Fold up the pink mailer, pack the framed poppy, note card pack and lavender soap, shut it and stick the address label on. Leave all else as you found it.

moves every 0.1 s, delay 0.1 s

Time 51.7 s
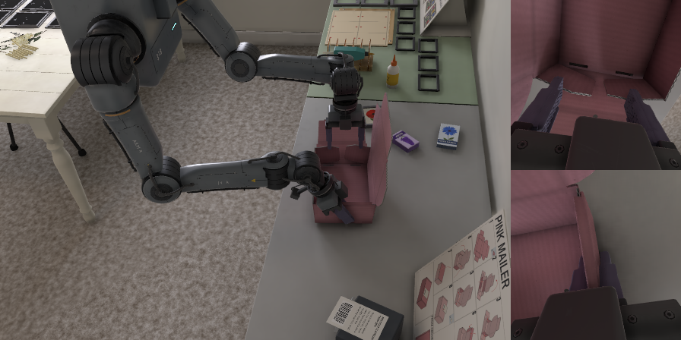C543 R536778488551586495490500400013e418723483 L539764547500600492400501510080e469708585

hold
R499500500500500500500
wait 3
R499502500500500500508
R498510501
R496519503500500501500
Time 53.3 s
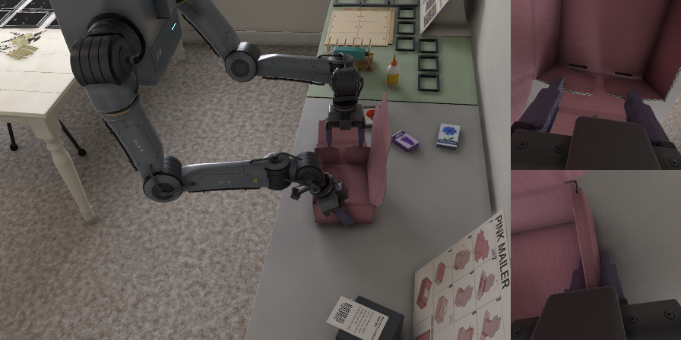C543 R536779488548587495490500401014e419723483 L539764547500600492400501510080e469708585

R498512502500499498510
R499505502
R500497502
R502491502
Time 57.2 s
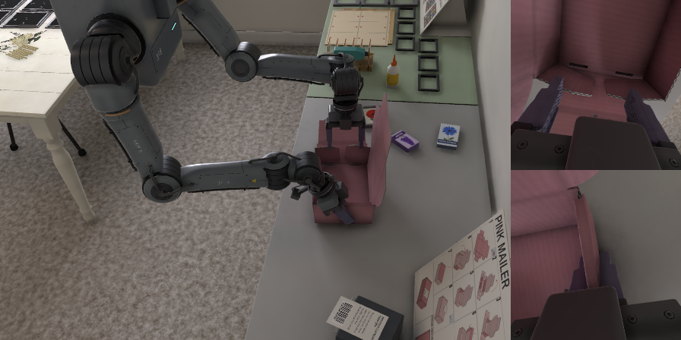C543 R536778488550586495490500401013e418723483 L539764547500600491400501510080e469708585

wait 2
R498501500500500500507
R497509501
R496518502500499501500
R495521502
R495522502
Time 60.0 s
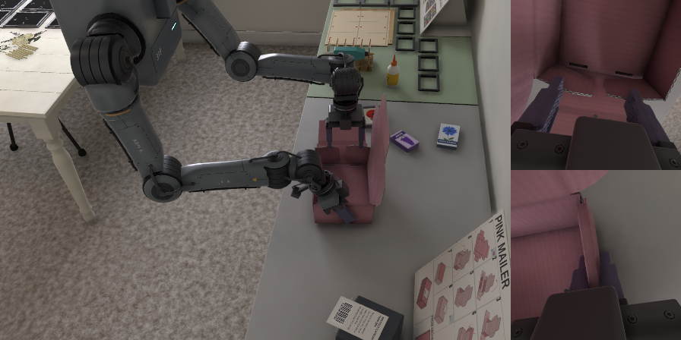C543 R536776488550587495490500400013e419723483 L539764547500600492401501510080e469708586

R498507502
R497513502
R496520502
R495525502
R494525502
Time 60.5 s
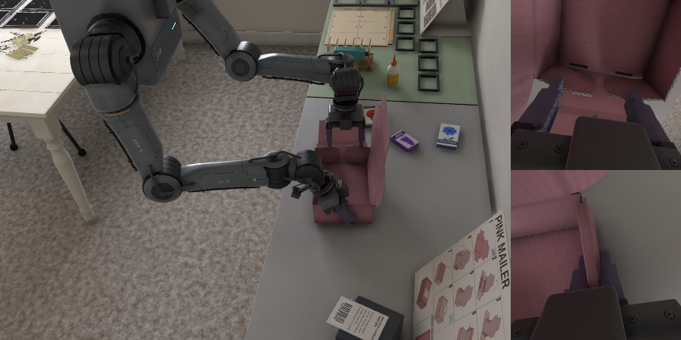C543 R537778488551586495490500401014e419723483 L539764547500600492400501510080e469708586

hold
hold
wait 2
Le497504503
Le491507501
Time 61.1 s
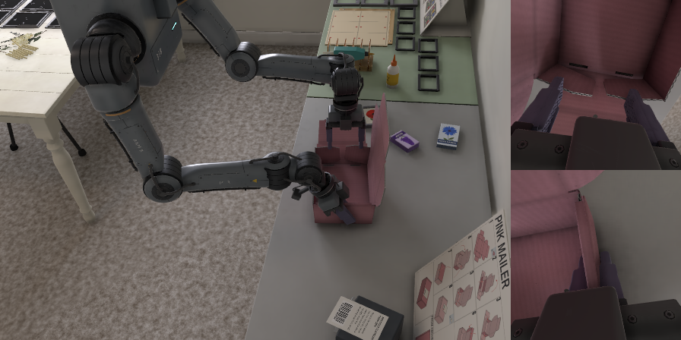C543 R537778488551586495490500401013e418723483 L540764547500600492400501510080e469708586

Le489508502
Le489507503
Le490506504
Le491506503
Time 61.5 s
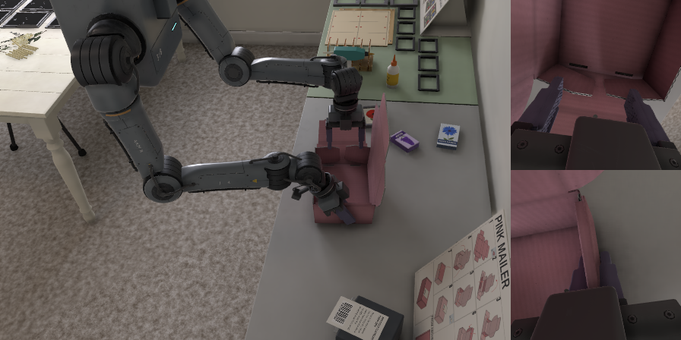C543 R537778488551586495490500401013e418723483 L539764547500600492400501510080e464711585

Le492506503
L495510501500500502488e492505503
R494516502 L495503502500499501500
R495512502 L495493505500495499500
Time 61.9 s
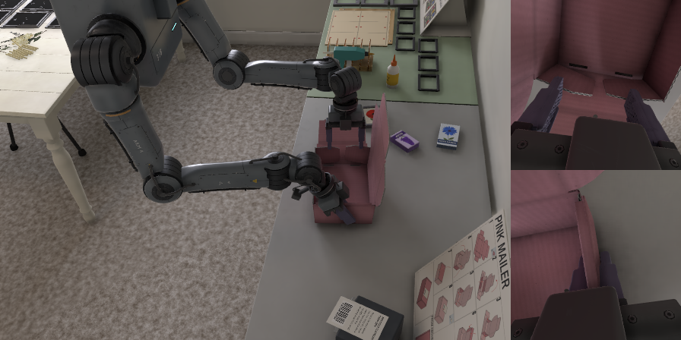C543 R537778488551586495490500401013e418723483 L539764547500600491400501509081e459713585

R496508502 L494483513499485495500
R497505502 L492478522498474490500
R497504502 L489483531497463488500
L488489538495456488500
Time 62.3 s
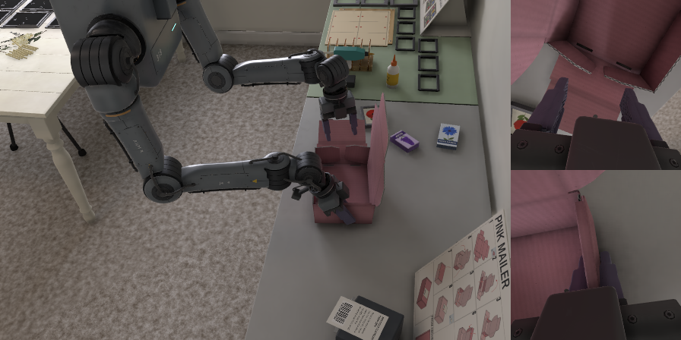C543 R537778488551586495490500400013e419723483 L536756553514599492403512479068e451718588

L495495545493454492500
L504500550491454496500
R499504501 L513503554490454500500
L517508555489456503500
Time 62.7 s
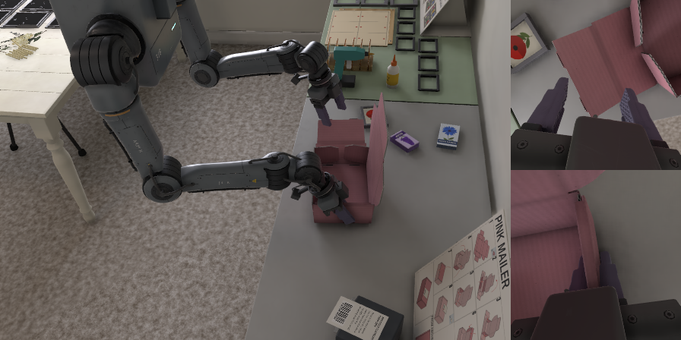C543 R536778488550586495490500400013e419723483 L535754574528596497442514420068e439723605

L515517545490464503500
L510526533493473502500
L505529517496485501500
L501524504499495500500
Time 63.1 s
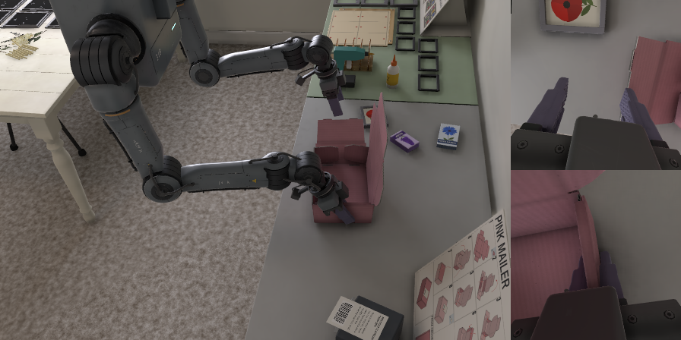C543 R536778488550586495490500400013e419723483 L540762592526596497488500401068e437723606

L499511489500499500500
L499496479
L500480473
L499470469
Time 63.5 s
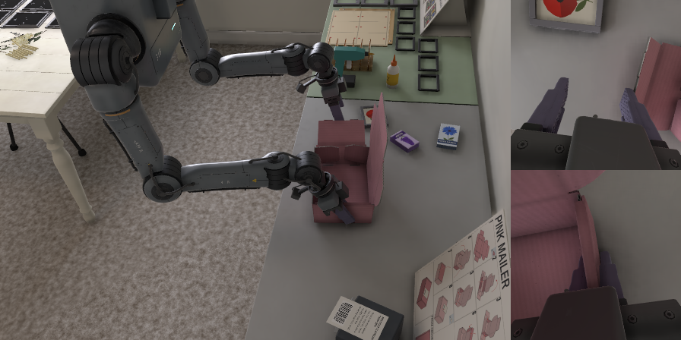C543 R536778488550586495490500401013e419723483 L540764587526596497490500400068e438723607

L499469462
L499473456
L499480450
L498488446
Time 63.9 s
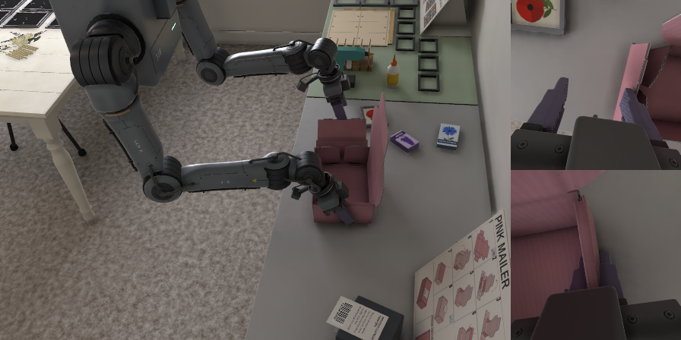C543 R536778488550586495490500401013e419723483 L541751569526596497490500401068e444722605

L495500447
L493511452
L494522467
L496528482
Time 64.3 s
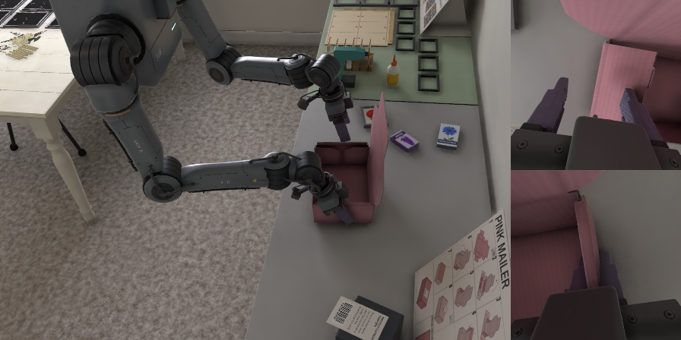C543 R536778488550586495490500401013e419723483 L540752547526596497490500401068e453719601

L498527495
L500524502
L502522505500501496500
L504520504499501491500
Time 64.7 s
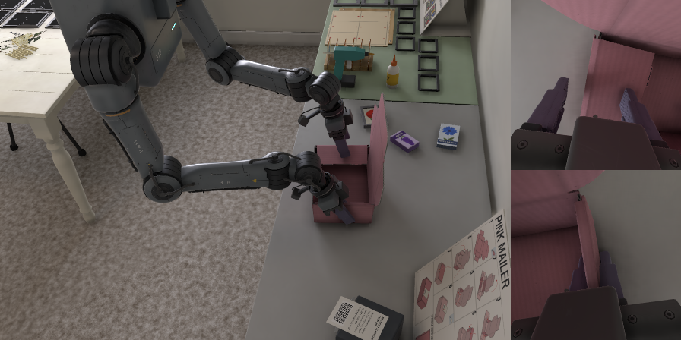C543 R536778488550586495490500401013e419723483 L540763544527596497490500401068e453719600

L504521502498500488500
L505524500498500487500
L504524500499500488500
L503519501499500490500
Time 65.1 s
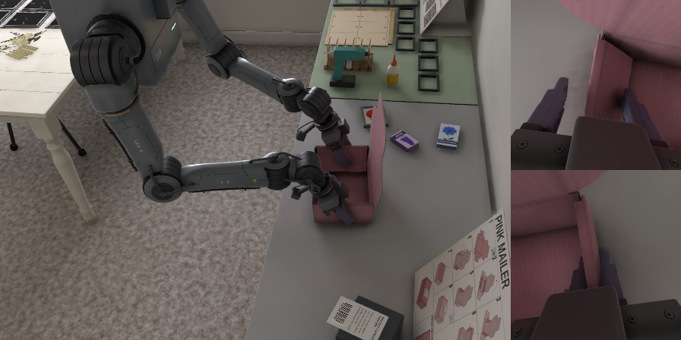C543 R536778488550586495490500401013e419723483 L542773545544590495489500401068e452719609

L502511501
hold
hold
L500500501
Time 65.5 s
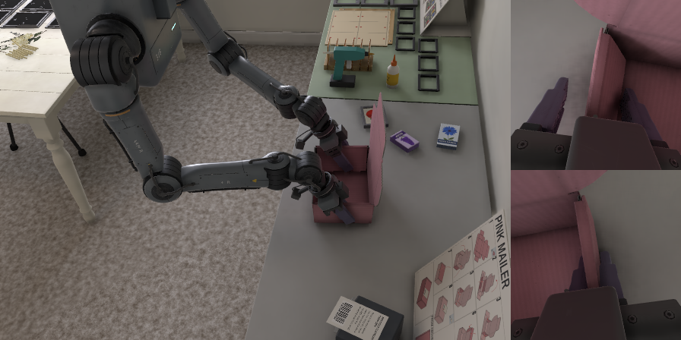C543 R536778488550586495490500401013e419723483 L542777545550587495489500401069e453719613

L500500501500500500460
L500500501500500500460
L500500501500500499460
hold
L500501502501500500460
L500500502501500500461
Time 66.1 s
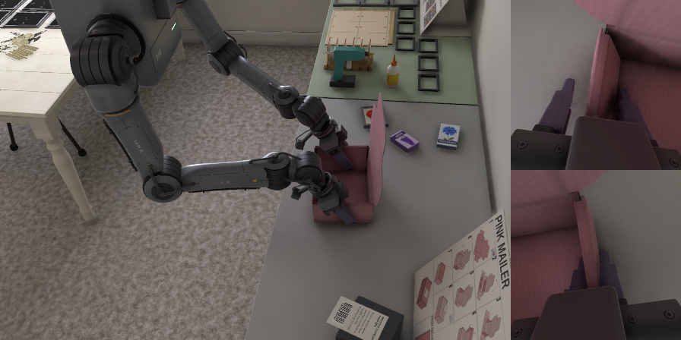C543 R536778488550586495490500400013e419723483 L542777544550586494489500401046e453719613

L500501503
hold
hold
L500502503
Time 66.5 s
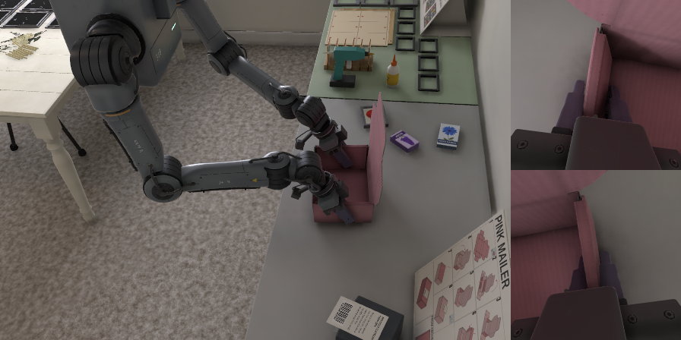C543 R536778489550586495490500400013e419723483 L542776544550586494489499401026e453719613

L498503499
L497507498
L496513498500500501500
L495519498
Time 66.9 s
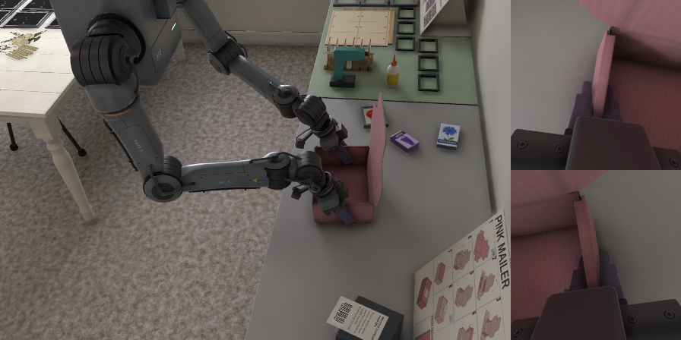C543 R536778488550587495490500401013e419723483 L543776546550586495490500401013e453719614

L494524498
L494523499
hold
hold
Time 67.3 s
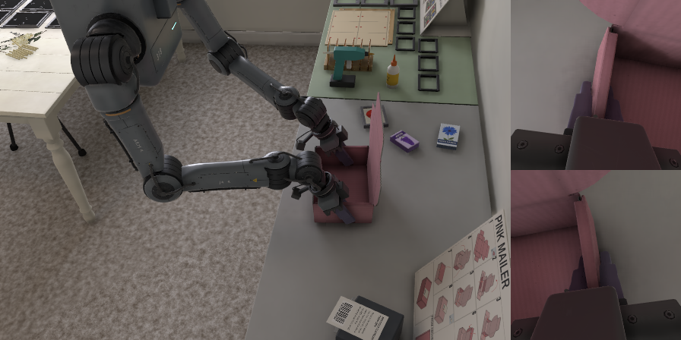C543 R537778488550587495490500401013e419723483 L543778545550586495490500401014e453719613

hold
L494517498
R498502499500500500500 L496508498
R496500496500501500500 L498500496500502500500
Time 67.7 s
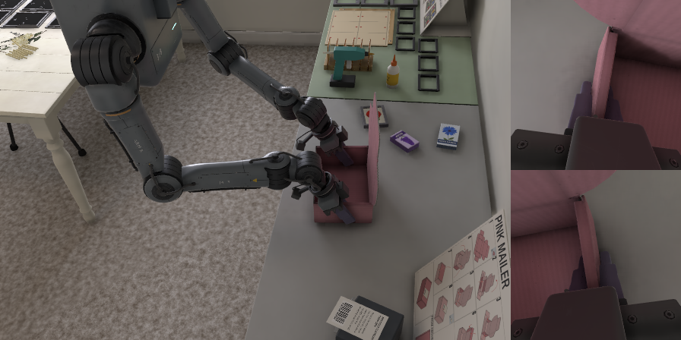C543 R537778488550586495490500401013e419723483 L543778545550586495490500401013e453719613

R488499490500507500500 L501498487500507500500
R481499485500513500500 L505498478500513500500
R479499483500515500500 L508498475500515500500
R480500485500514500500 L507499476500514500500
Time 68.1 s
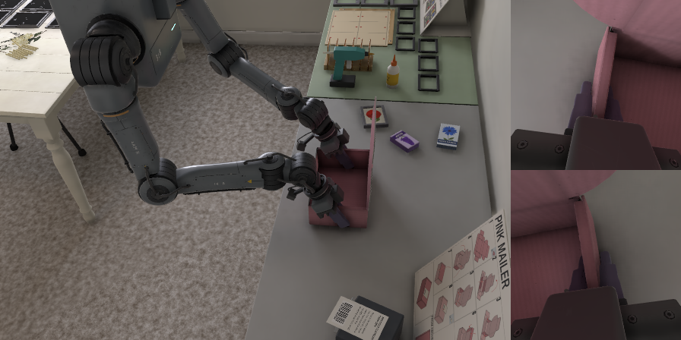C543 R532778484549587490479500402013e415724481 L544778540549587490479500402013e454719610

R487500491500508500500 L503500485500508500500
hold
hold
hold
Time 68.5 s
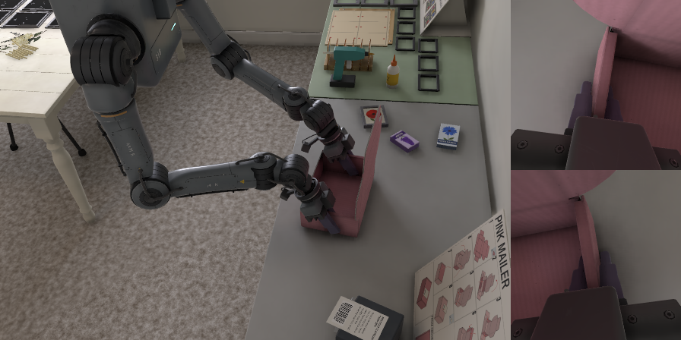C543 R526777480547587484466501406013e411724479 L546777534547587483466500406013e456718606

hold
hold
R501500500
R502500501
hold
